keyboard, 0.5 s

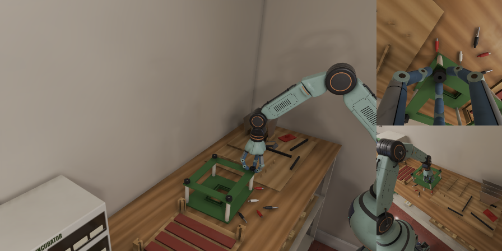R 316 784 1182, 0 100 0, -49 0 -87, 33, tips 0 -24 146, 21 13 147, -22 12 146. Base. Camera 1739, 1 44 90, 100 -2 0

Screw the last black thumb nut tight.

> q59
